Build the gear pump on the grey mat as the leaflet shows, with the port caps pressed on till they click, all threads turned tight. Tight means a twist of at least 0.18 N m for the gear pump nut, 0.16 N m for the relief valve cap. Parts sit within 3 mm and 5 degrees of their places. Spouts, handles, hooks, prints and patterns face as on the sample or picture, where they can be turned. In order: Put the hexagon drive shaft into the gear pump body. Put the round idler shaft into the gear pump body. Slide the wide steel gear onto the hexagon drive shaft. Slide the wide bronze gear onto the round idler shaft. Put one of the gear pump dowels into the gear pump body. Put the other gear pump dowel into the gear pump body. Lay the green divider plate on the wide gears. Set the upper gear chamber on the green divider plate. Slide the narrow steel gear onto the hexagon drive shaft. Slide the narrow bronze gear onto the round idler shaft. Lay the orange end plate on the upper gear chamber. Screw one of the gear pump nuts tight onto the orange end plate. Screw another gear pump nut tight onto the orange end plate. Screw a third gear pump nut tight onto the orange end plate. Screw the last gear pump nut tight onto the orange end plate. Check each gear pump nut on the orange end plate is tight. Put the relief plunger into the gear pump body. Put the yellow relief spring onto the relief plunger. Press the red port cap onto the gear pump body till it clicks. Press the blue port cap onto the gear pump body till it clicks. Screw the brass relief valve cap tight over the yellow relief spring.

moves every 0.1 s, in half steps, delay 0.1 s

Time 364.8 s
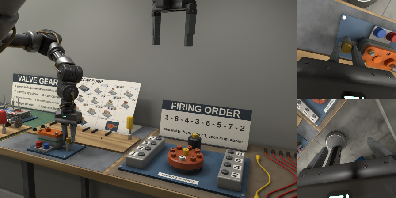C512 R514501419499600501561501421110e476433370 L416609520500600500410500543029e384505560

L502500500500626500500
Re500498500 L504500500500626500500e502500498
L504500500500624498500
L504500500500624498500
Re502500500 L504500500500624498500e500500500
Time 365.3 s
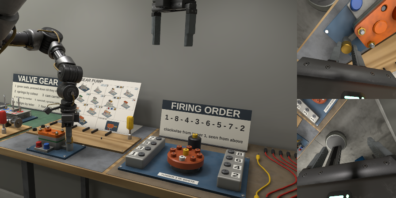C512 R514501420499600500561501421110e476433370 L416609520500600499489501599029e385502559

L504500498500626500500
L504500498500626500500
Re500500500 L504500498500626498500e502500500
Re500500500 L504500498498626498500e494508504
L502500498498626500500
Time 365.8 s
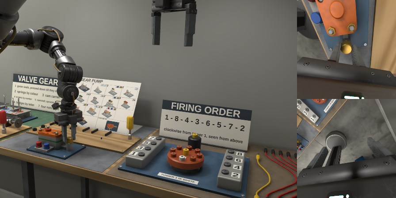C512 R514501420499600500561501421110e476433370 L416609521499600500571500570029e386501558

L502500498498624500500
L502500498500626500500
L502500498500626500500
L502500498500602500500
L500500498500560500500
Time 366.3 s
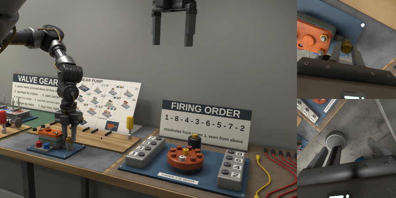C512 R514501420499600500561501421110e476433370 L416609521500600500594500467029e387500557

hold
hold
hold
L500500498500500500510
L500500498500500500507
hold
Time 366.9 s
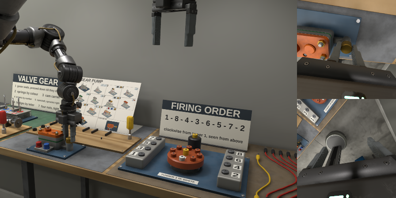C512 R514501420499600500561501421110e476433370 L416609521500600500588500452030e388499557

hold
L500500500500476500500
L500500500500434500500
L500500500500398500500
L500500500500382500500e489516509
